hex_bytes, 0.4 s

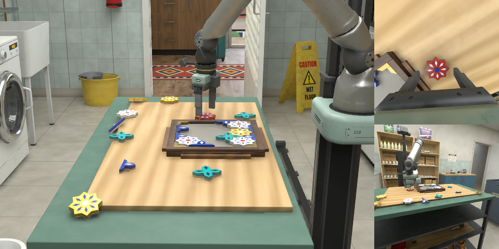R 58 477 1637, 0 100 0, 48 0 88, 86. Camera 529, 0 31 95, 100 1 0

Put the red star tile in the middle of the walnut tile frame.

80380982B80080080038E
